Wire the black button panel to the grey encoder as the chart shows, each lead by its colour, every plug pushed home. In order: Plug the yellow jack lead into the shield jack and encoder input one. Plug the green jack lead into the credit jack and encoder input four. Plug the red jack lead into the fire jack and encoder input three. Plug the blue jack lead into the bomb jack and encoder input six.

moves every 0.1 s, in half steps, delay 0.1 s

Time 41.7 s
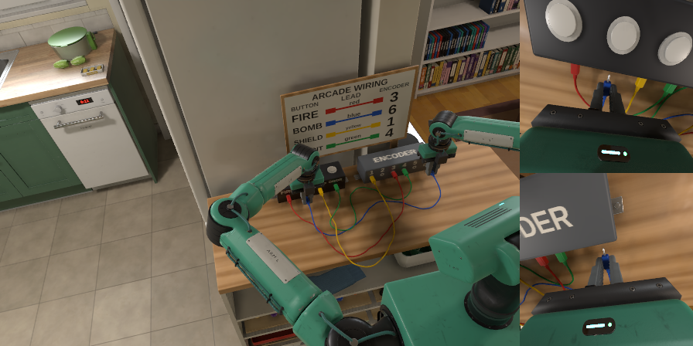C545 R614777498500600500599500517012e685703439 L505778477500600500598500519012e454700402

R500500500
L500498497
hold
hold
R498498503 L500498503
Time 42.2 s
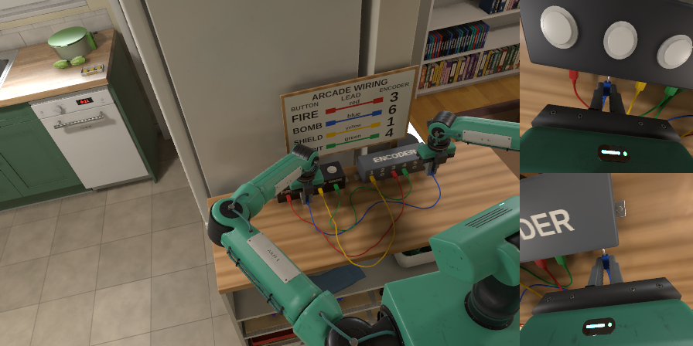C545 R614778498500600500598500518012e685704439 L505778477500600500598500518012e454700402

R497500508 L498498506
R497500508 L499498509
R499498509 L497498510
R499498509 L497496508
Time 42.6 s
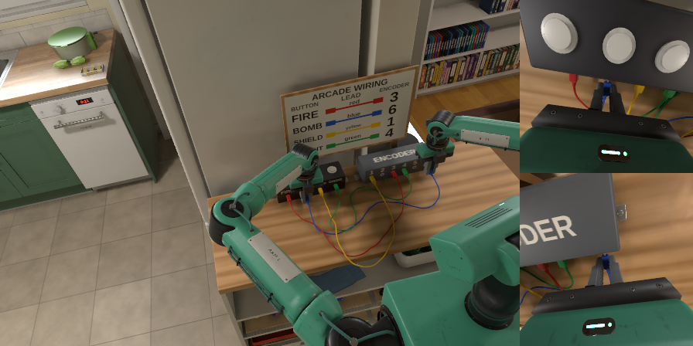C545 R614778500500600500598500518012e683704440 L505778479500600500598500518012e455701403

R499498509 L497498508
R497498508 L499498509
R497496510 L497498510
R496496512 L498498513
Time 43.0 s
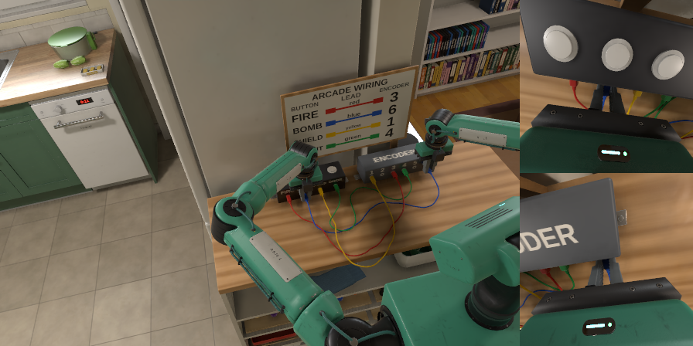C545 R613778502500600499598500518012e681705441 L504778481500600499598501518012e456701404

R497496515 L498498513
R498496513 L497498515
R496496517 L497498518
R496496517 L497500518
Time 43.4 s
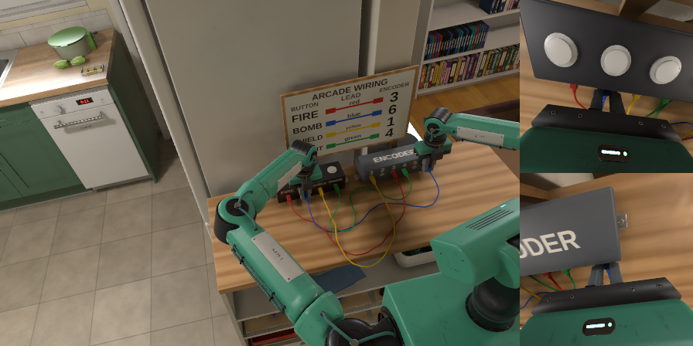C545 R613778503500600498598500519012e680705442 L504778482500600499598501518012e458702406

R497496515 L498498513
R498496506 L500500507
R499496502e501492498 L500500503
R500496497 L501500498
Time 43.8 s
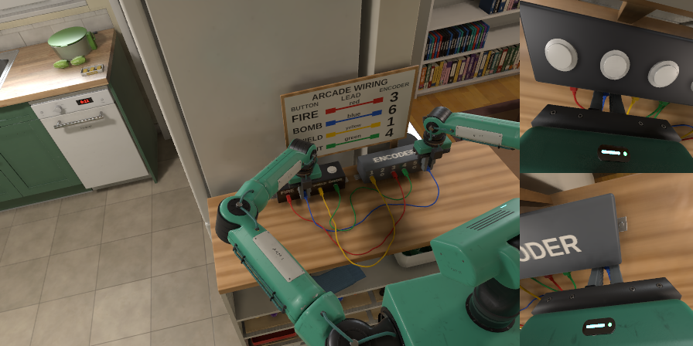C545 R613778504500600499598500518012e679705442 L504778483500600499598501518012e458702406

R500496493 L502498494
R501496491 L502498494
hold
R501496496 L501498496
